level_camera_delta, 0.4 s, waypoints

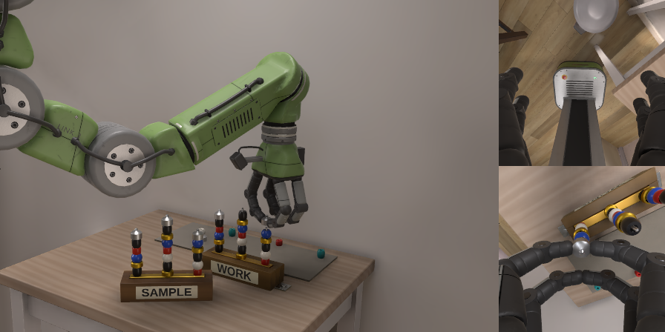R 54 326 930, 0 100 0, -53 0 85, 13, tips 19 -14 131, 18 15 130, -18 6 130, -18 -6 130. L -562 266 1033, 0 100 0, 98 0 18, 126, tips 18 74 147, 18 -74 147, -18 -74 147, -18 74 147. Base. Camera 1253, 1 23 97, 100 -3 0

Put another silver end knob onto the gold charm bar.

R500510500500500500487t500506497i500490495m500492495r500509495 L500500500 B500500500
